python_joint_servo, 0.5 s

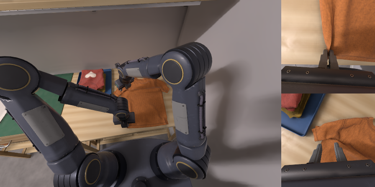R joints -42 44 -15 93 -9 35 3, 504 54 892, 28 19 -94, 55 -83 0, 33. L joints -5 37 37 133 -56 46 87, 272 51 820, 0 -1 -100, -2 -100 1, 4. Torso joints 447. Base. Head -7 54. Camera 45 -8 1451, 58 -7 -81, -12 -99 0
right.servo_j([-0.739, 0.761, -0.265, 1.623, -0.162, 0.615, 0.050])
right.gripper.move(0.033)
left.servo_j([-0.083, 0.642, 0.647, 2.317, -0.975, 0.807, 1.519])
left.gripper.move(0.004)
torso.move(0.447)
base.move(0.000, 0.000, 0.000)
head.move(-0.119, 0.949)

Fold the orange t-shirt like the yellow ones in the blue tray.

right.servo_j([-0.706, 0.912, -0.194, 1.501, -0.167, 0.554, -0.019])
left.gripper.move(0.006)
